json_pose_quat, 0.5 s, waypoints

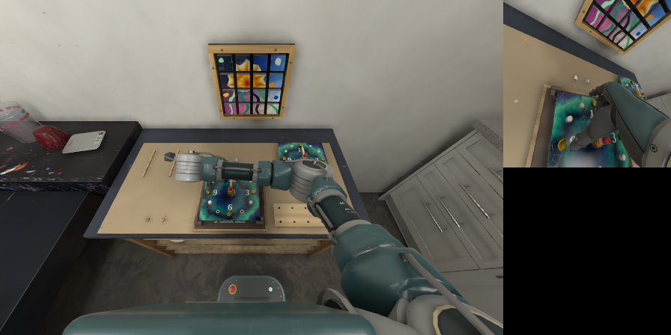R 493 132 893, -1 0 -100, 90 -43 -1, 72, tips 15 -12 123, 15 105 124, 6 43 74, -10 40 66, -21 39 60. Base. Head 0 54. Camera 131 -2 1454, 58 0 -81, 0 -100 0
{"arm": {"position": [0.493, 0.132, 0.893], "rotation": [0.003, -0.844, -0.536, 0.004], "gripper": 0.072, "thumb": [0.015, -0.012, 0.123], "index": [0.015, 0.105, 0.124], "middle": [0.006, 0.043, 0.074], "ring": [-0.010, 0.040, 0.066], "little": [-0.021, 0.039, 0.060]}, "base": [0.000, 0.000, 0.000], "head": [-0.001, 0.941]}

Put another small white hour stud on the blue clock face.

{"arm": {"position": [0.488, 0.133, 0.895], "rotation": [0.003, -0.842, -0.539, 0.005], "gripper": 0.071, "thumb": [0.016, -0.013, 0.123], "index": [0.016, 0.105, 0.123], "middle": [0.006, 0.043, 0.075], "little": [-0.021, 0.039, 0.059]}, "base": [0.016, -0.004, 0.000]}
